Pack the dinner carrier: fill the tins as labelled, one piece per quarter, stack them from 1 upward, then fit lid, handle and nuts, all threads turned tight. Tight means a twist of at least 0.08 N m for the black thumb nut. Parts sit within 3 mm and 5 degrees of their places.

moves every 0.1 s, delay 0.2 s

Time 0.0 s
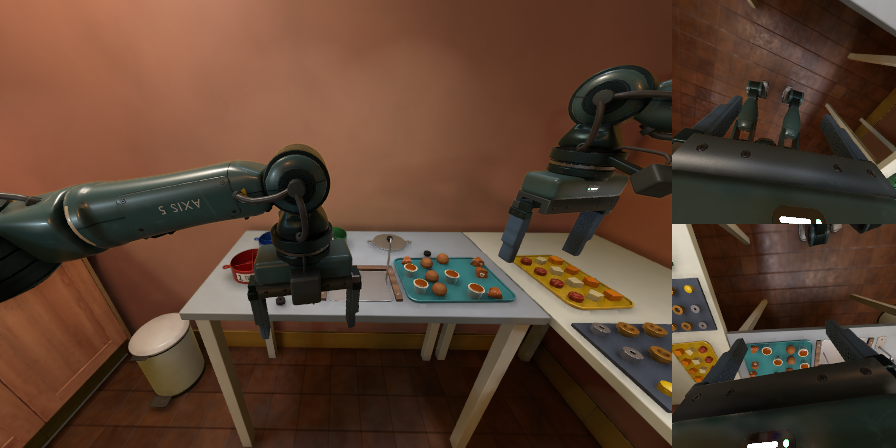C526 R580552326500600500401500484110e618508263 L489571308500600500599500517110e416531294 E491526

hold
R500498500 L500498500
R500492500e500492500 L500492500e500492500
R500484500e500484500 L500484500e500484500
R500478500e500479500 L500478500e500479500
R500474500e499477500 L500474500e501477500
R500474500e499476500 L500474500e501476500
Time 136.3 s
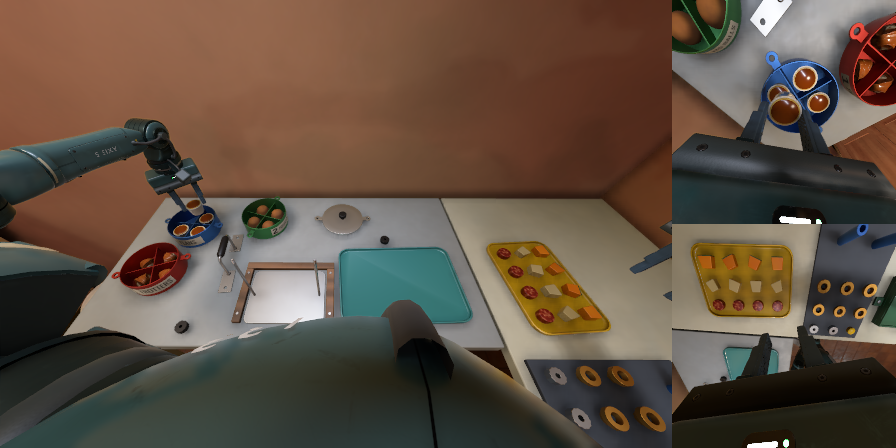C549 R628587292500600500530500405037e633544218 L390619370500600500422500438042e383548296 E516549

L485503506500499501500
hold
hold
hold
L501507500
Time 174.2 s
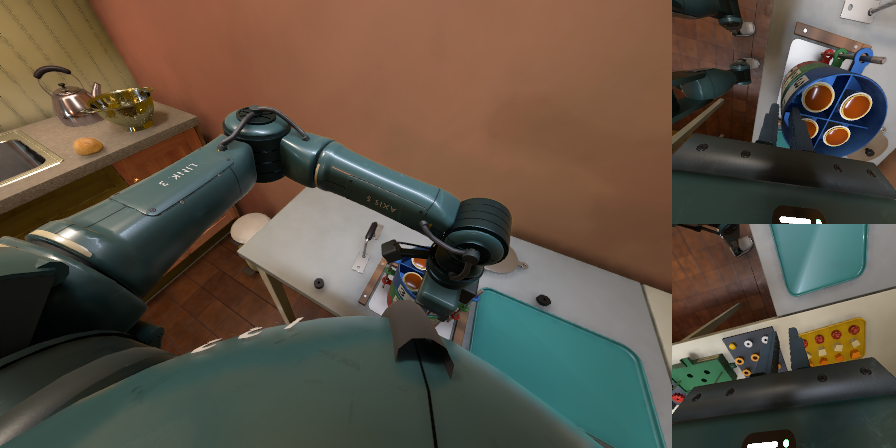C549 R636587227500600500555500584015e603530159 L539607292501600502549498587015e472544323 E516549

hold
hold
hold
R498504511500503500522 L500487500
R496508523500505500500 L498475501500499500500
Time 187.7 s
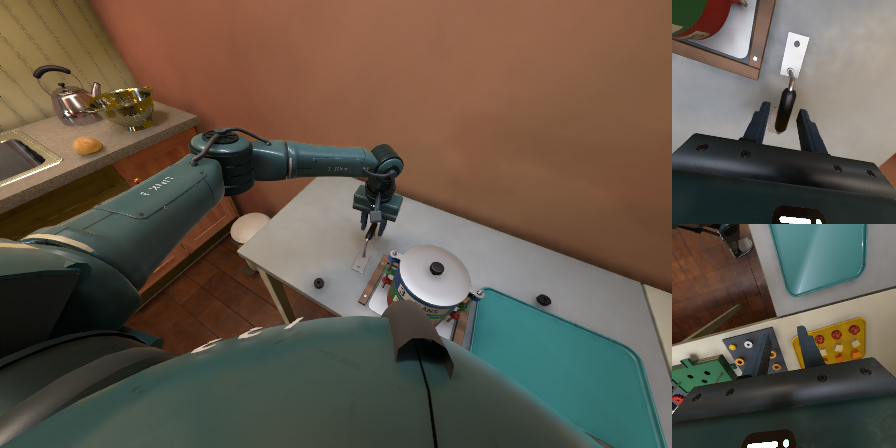C549 R636587227500600500555500583037e603534159 L523625351500600500409500542038e454554326 E516549

L500500500
L500500500500501500493
hold
L500500500
L500500500500500500493
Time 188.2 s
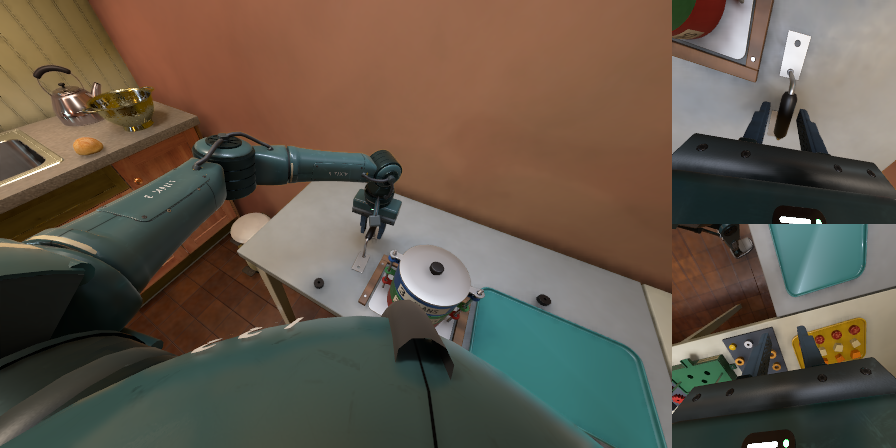C549 R636587227500600500555500583037e603534159 L523628351500600500410500543037e455555326 E516549

hold
L500500500500500500493
hold
L500500500500500500493
hold
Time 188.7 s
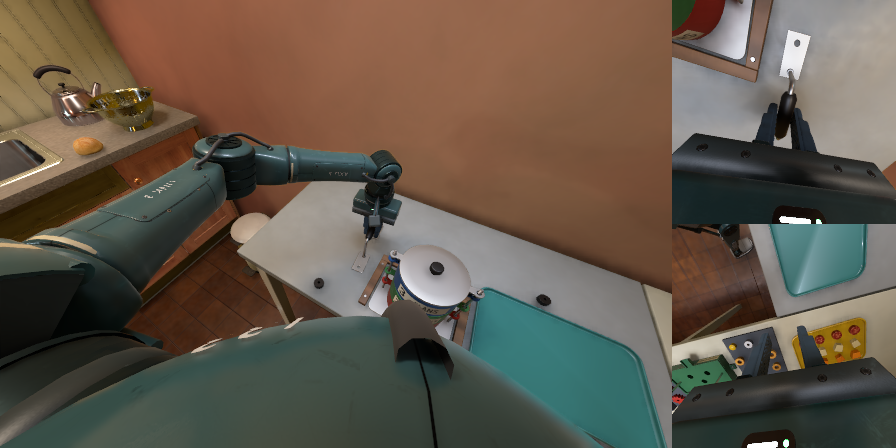C549 R636587227500600500555500583037e603534159 L523628351500600500410500543018e455555326 E516549

L500500500500500500493
L500500500500500500504
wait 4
L500490500
L500480500500498500500
L500470499500492500500
L501466498500486500500
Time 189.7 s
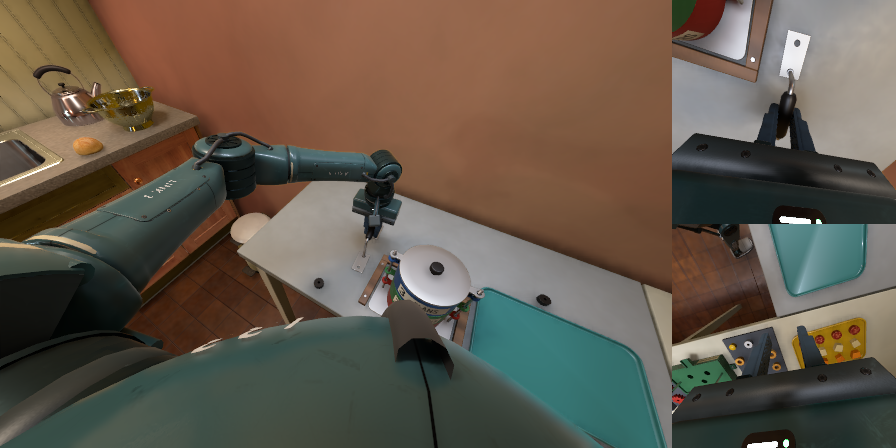C549 R636587227500600500555500583037e603534159 L523626351500600500410500543017e455555326 E516549

L503463496500482500500
L503463494500481500500
L503462494500481500500
L503463494500482500500
L504462494500481500500
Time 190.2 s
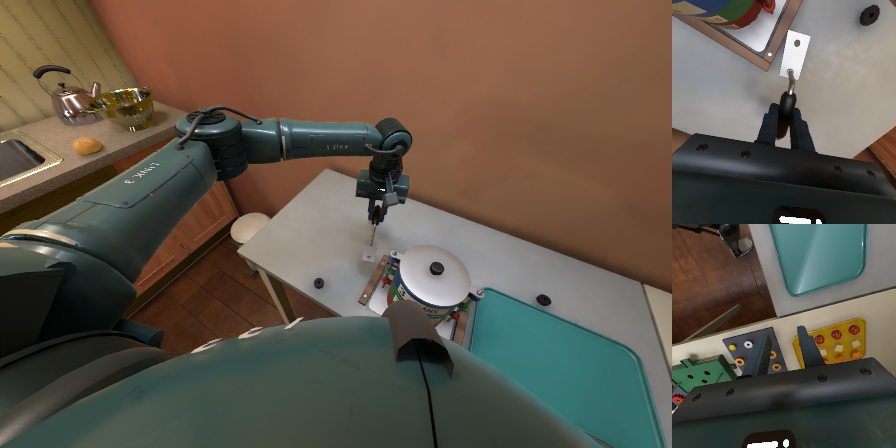C549 R636587227500600500555500583037e603534159 L524608349501600500402501519017e453546327 E516549

L504463494500481500500
L504462493499481500500
L505465490499482501500
L509473483500482500500
L514482475500481500500
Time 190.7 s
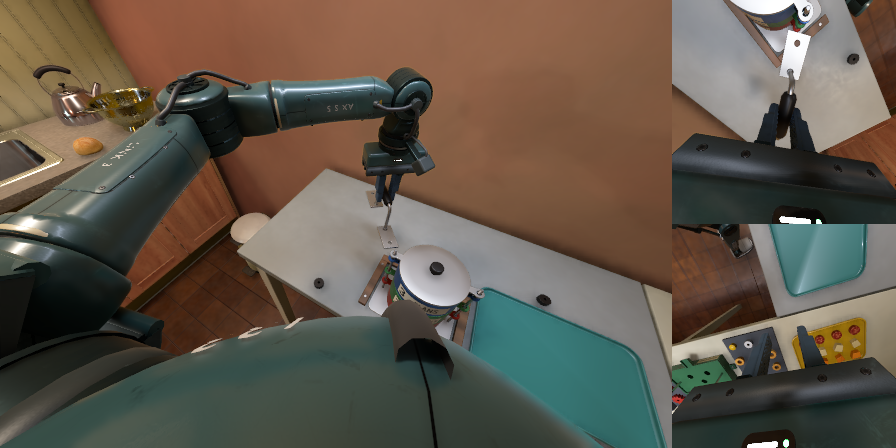C549 R636587227500600500555500583037e603534159 L526588346501600500401501484017e453536327 E516549

L516489470500481500500
L518493467500481500500
L518497466500481500500
L518499466500481500500
L518500466500481500500
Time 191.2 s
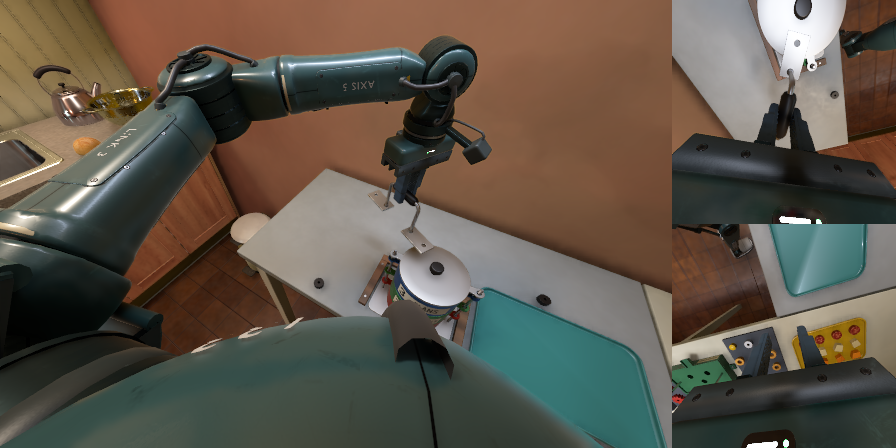C549 R636587227500600500555500583037e603534159 L533578332500600500413500451017e459531326 E516549

L518500467500481500500
L518500467500481500500
L517501468500482499500
L514505475500485499500
L509507483500489500500
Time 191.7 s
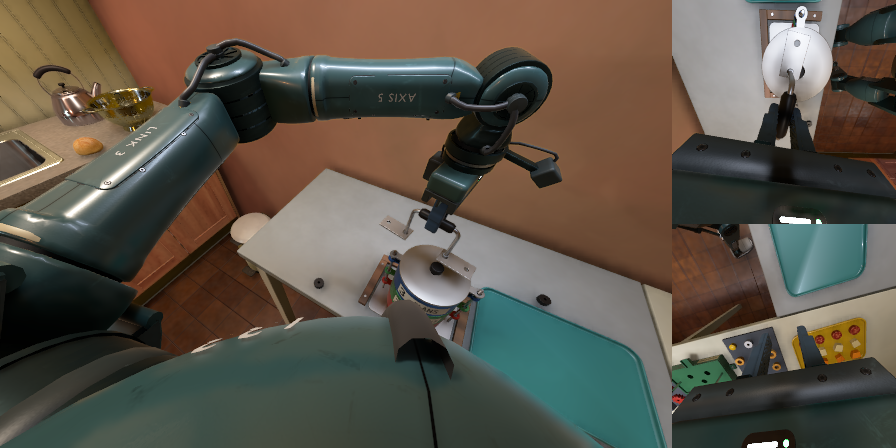C549 R636587227500600500555500583037e603534159 L543578314500600501435501424017e469529323 E516549

L505506491499494500500
hold
hold
hold
L499504500
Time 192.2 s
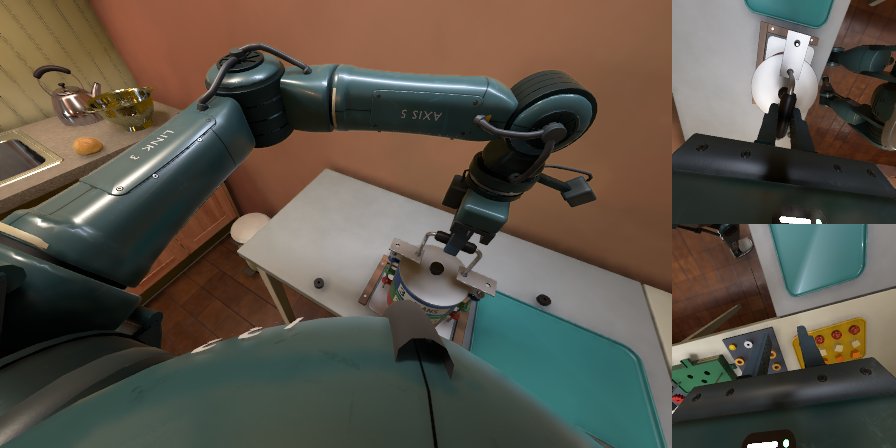C549 R636587227500600500555500583037e603534159 L548581306500600500449501414017e474529321 E516549

L499508499500501499500
L499509499
L500507500
L500506501
L500507500
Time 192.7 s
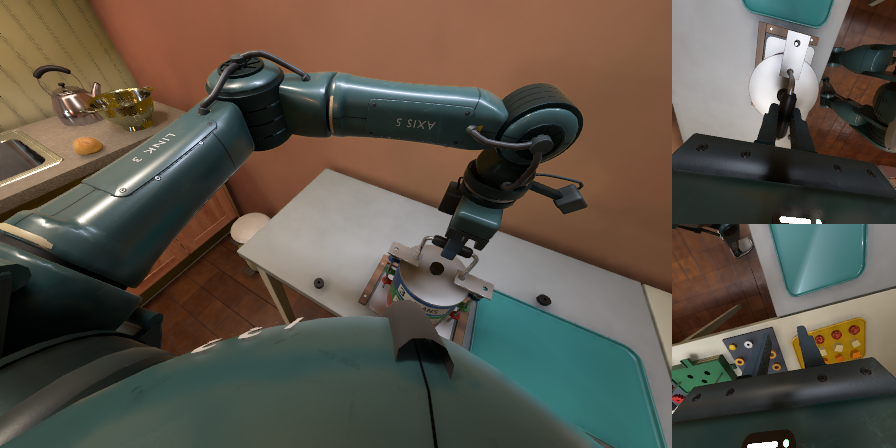C549 R636587227500600500555500583037e603534159 L548584306501600500448501414017e474531322 E516549

L500508500
L500507500
L500504500
hold
hold
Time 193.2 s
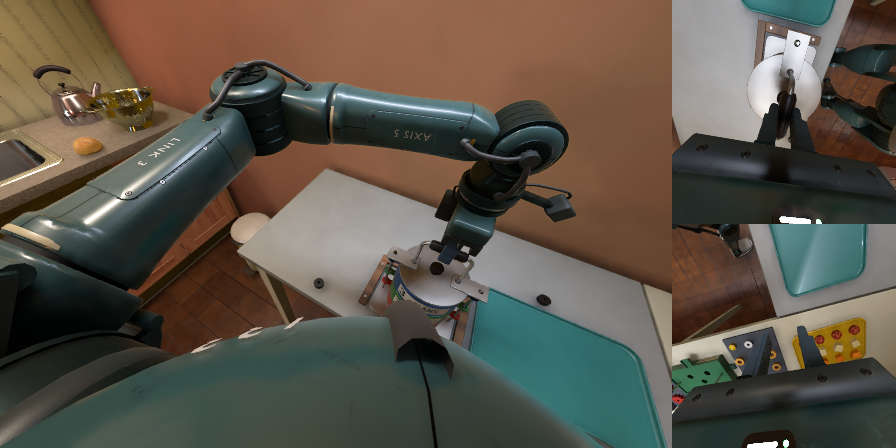C549 R636587227500600500555500583037e603534159 L548587306501600500448501414017e474533322 E516549

L500501500500500500521
hold
hold
hold
hold
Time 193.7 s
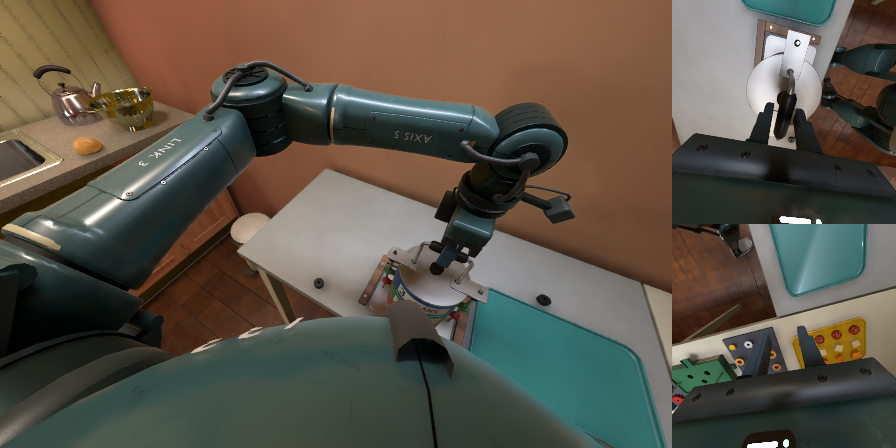C549 R636587227500600500555500583037e603534159 L548588306501600501448501414033e474533322 E516549

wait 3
L500483500
L497468501
L485469503500504500500
L470482506500507500500
L458495510500509500500
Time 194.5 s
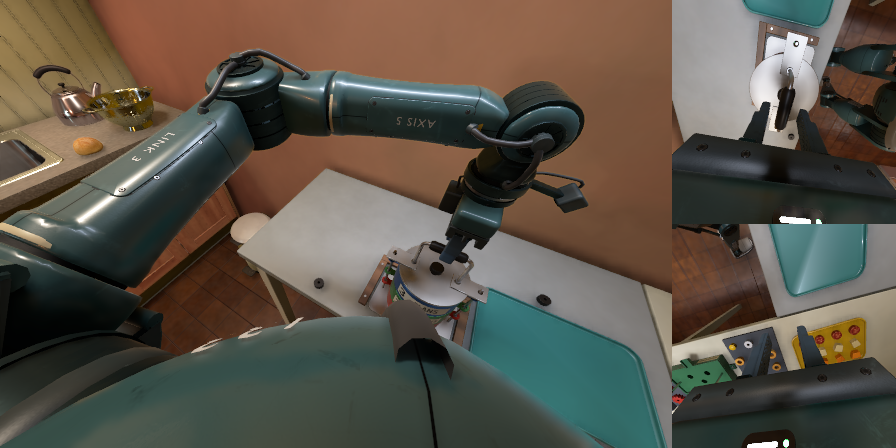C549 R636587227500600500555500583037e603534159 L547581306501600501448501414038e473529322 E516549

L453506511500509501500
L454518509500510501500
L457528508499510501500
L463536508499510501500
L467540507500509500500
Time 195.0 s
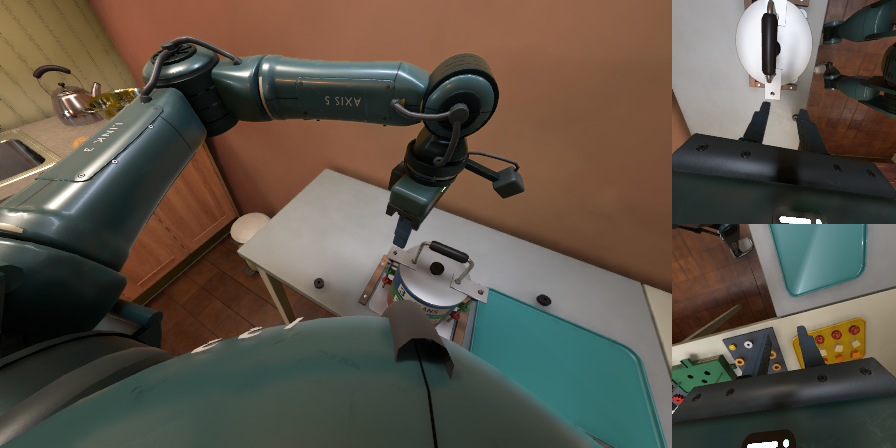C549 R636587227500600501555500583037e603534159 L526580310501600501435501424038e453530327 E516549

L470542506500509500500
L471543506500509501500
L470544506500510501500
L471543506500510500500e471517494
L471543506500509500500
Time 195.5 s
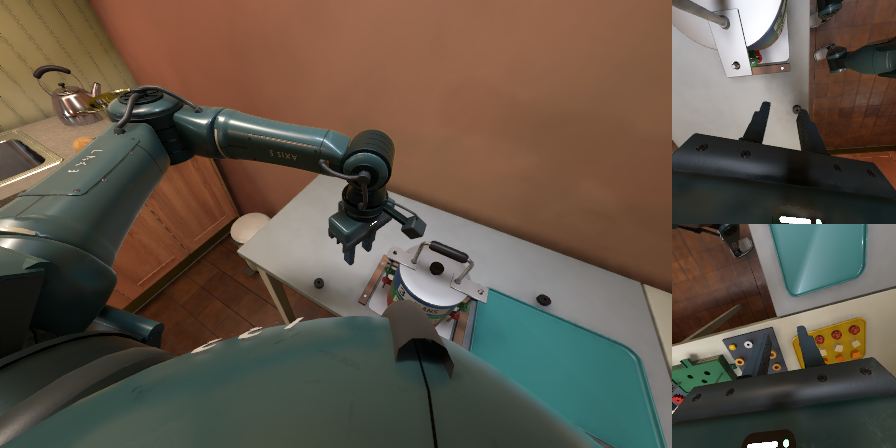C549 R636587227500600501555500583037e603534159 L508601314501600500423501436038e434542327 E516549

L471542506500509500500
L470544506500509500500
L473542506500509500500
L482536504501508500500
L491527502501505500500
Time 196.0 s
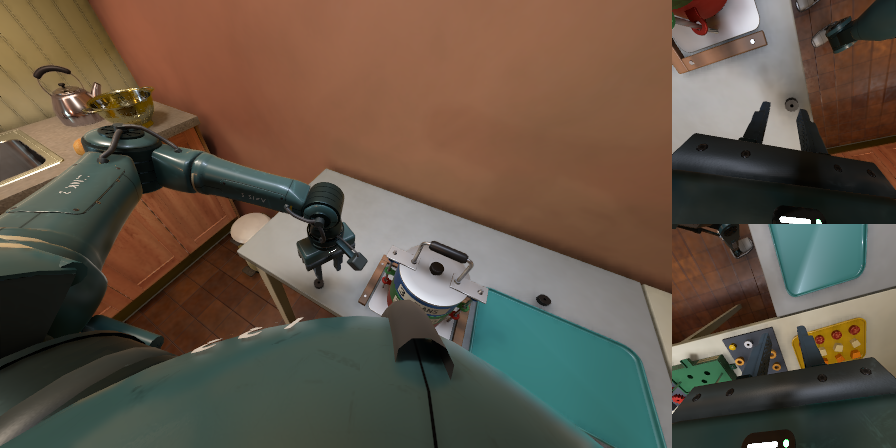C549 R636587227500600501555500583037e603534159 L492625317501600500413500451038e419552322 E516549

L497514500500502500500
L499504500
hold
hold
L501505500500500501500e505499502
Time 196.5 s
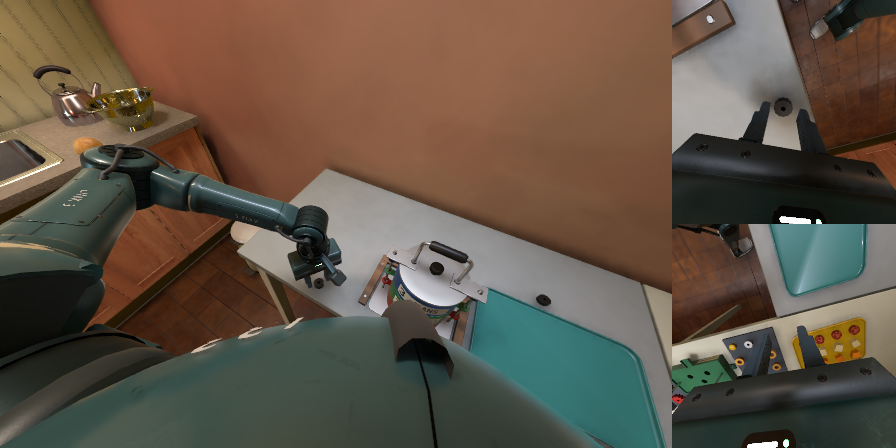C549 R636587227500600500555500583037e603534159 L487637318501600500409501458038e416557320 E516549

L502510500
R500500500 L501511500
L500509500
L500505500501500500500
hold
